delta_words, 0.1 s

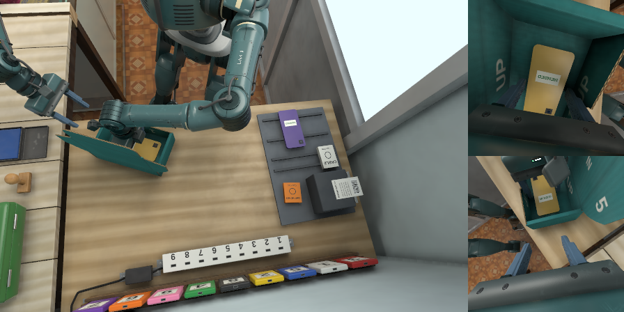R -408 733 362, 46 88 -13, -27 0 -96, 60. L -251 812 300, -1 100 0, 28 0 96, 79. Base. Camera 836, 8 95 31, 100 -9 0

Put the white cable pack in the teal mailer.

R right 0 L up 37 tipaway 0 B500500500
